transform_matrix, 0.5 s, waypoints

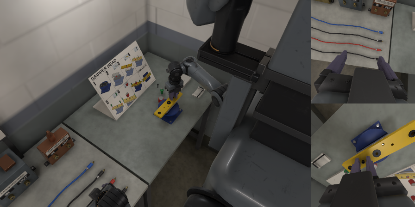R 509 -467 107, 0 0 -100, 39 92 0, 20. L 399 237 255, 57 0 -82, 0 -100 0, 94. Base. Camera 57 343 1116, 38 -53 -76, -81 -58 0
right matrix: -0.919 0.394 -0.002 0.509 0.394 0.919 -0.003 -0.467 0.000 -0.004 -1.000 0.107; gripper: 0.020
left matrix: 0.824 0.000 0.566 0.399 -0.002 -1.000 0.002 0.237 0.566 -0.003 -0.824 0.255; gripper: 0.094
base: 0.000 0.000 0.000

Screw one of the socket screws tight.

right matrix: -0.932 0.363 -0.001 0.509 0.363 0.932 -0.003 -0.467 0.000 -0.004 -1.000 0.108; gripper: 0.000
left matrix: 0.824 0.000 0.567 0.399 -0.002 -1.000 0.002 0.237 0.567 -0.003 -0.824 0.255
